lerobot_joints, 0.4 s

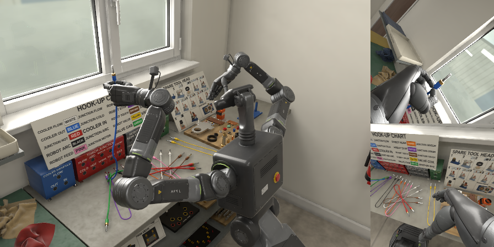R joints 143 72 -88 101 -58 95 -121, 395 -280 332, -27 55 -79, 94 -3 -34, 96, tips 15 -12 123, 21 106 124, 4 106 125, -13 107 122, -28 104 102. L joints 150 68 -76 118 -124 88 -39, 448 330 564, 93 -37 0, -37 -93 -3, 0, tips 17 -36 108, 19 -53 109, 7 -45 63, -10 -43 56, -22 -42 51. Torso joints 169. Base. Camera -433 992 974, 56 -68 -47, -77 -64 2
{"right_j1.pos": 143.4, "right_j2.pos": 71.6, "right_j3.pos": -88.2, "right_j4.pos": 100.9, "right_j5.pos": -58.1, "right_j6.pos": 95.2, "right_j7.pos": -121.2, "right_grip.pos": 100, "right_thumb_x.pos": 15.0, "right_thumb_y.pos": -12.0, "right_thumb_z.pos": 123.1, "right_index_x.pos": 21.1, "right_index_y.pos": 105.6, "right_index_z.pos": 124.2, "right_middle_x.pos": 4.0, "right_middle_y.pos": 106.3, "right_middle_z.pos": 125.3, "right_ring_x.pos": -12.5, "right_ring_y.pos": 106.7, "right_ring_z.pos": 121.6, "right_little_x.pos": -28.1, "right_little_y.pos": 104.4, "right_little_z.pos": 102.2, "left_j1.pos": 150.2, "left_j2.pos": 68.2, "left_j3.pos": -75.6, "left_j4.pos": 117.9, "left_j5.pos": -124.4, "left_j6.pos": 87.8, "left_j7.pos": -39.3, "left_grip.pos": 0, "left_thumb_x.pos": 17.4, "left_thumb_y.pos": -35.8, "left_thumb_z.pos": 108.3, "left_index_x.pos": 18.9, "left_index_y.pos": -52.7, "left_index_z.pos": 109.0, "left_middle_x.pos": 6.5, "left_middle_y.pos": -45.1, "left_middle_z.pos": 63.1, "left_ring_x.pos": -10.4, "left_ring_y.pos": -42.9, "left_ring_z.pos": 56.4, "left_little_x.pos": -21.7, "left_little_y.pos": -41.7, "left_little_z.pos": 51.2, "t1.pos": 169.1, "forward.pos": 0.0, "left.pos": 0.0, "turn_left.pos": 0.0}

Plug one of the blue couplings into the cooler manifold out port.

{"right_j1.pos": 143.5, "right_j2.pos": 71.5, "right_j3.pos": -88.1, "right_j4.pos": 100.8, "right_j5.pos": -58.0, "right_j6.pos": 95.3, "right_j7.pos": -121.1, "right_grip.pos": 100, "right_thumb_x.pos": 14.9, "right_thumb_y.pos": -12.0, "right_thumb_z.pos": 123.1, "right_index_x.pos": 21.1, "right_index_y.pos": 105.6, "right_index_z.pos": 124.3, "right_middle_x.pos": 3.9, "right_middle_y.pos": 106.3, "right_middle_z.pos": 125.3, "right_ring_x.pos": -12.6, "right_ring_y.pos": 106.7, "right_ring_z.pos": 121.6, "right_little_x.pos": -28.2, "right_little_y.pos": 104.3, "right_little_z.pos": 102.2, "left_j1.pos": 151.4, "left_j2.pos": 58.3, "left_j3.pos": -69.2, "left_j4.pos": 100.5, "left_j5.pos": -124.5, "left_j6.pos": 83.5, "left_j7.pos": -46.6, "left_grip.pos": 0, "left_thumb_x.pos": 21.8, "left_thumb_y.pos": -64.2, "left_thumb_z.pos": 85.7, "left_index_x.pos": 25.4, "left_index_y.pos": -28.0, "left_index_z.pos": 86.5, "left_middle_x.pos": 6.5, "left_middle_y.pos": -45.1, "left_middle_z.pos": 63.0, "left_ring_x.pos": -10.7, "left_ring_y.pos": -43.2, "left_ring_z.pos": 56.6, "left_little_x.pos": -21.2, "left_little_y.pos": -41.7, "left_little_z.pos": 51.1, "t1.pos": 167.9, "forward.pos": -0.1, "left.pos": 0.2, "turn_left.pos": 0.0}
